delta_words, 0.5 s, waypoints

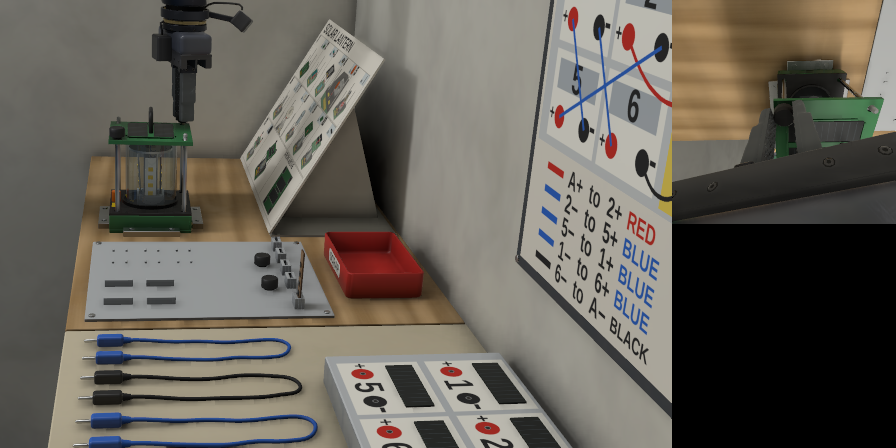R -206 326 1471, 0 100 0, 44 0 -90, 21. Base. Camera 1283, 2 31 95, 100 -7 0

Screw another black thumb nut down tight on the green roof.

R down 1 near 1 cw 66 close 6
